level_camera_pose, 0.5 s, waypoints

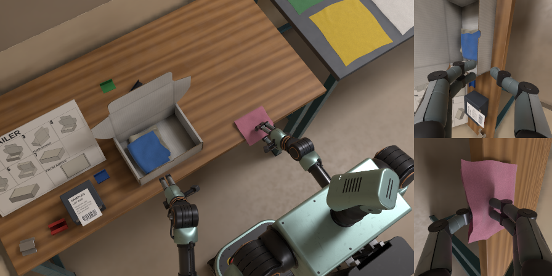R 320 1672 704, -49 68 55, -38 -73 56, 20, tips 0 -19 146, 12 18 147, -12 18 147. L -41 1499 425, -23 76 61, 42 65 -64, 22, tips 0 21 145, 12 -19 147, -12 -19 146. Base. Camera 2476, 6 93 37, 100 -6 0
R580918426451568555462427556020t500500500i500500500m500500500 L490875356477576561542565436022t500500500i500500500m500500500 B500500500

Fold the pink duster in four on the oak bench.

R580918426451568555462427557020m500500499 L490875356477576561542565436023
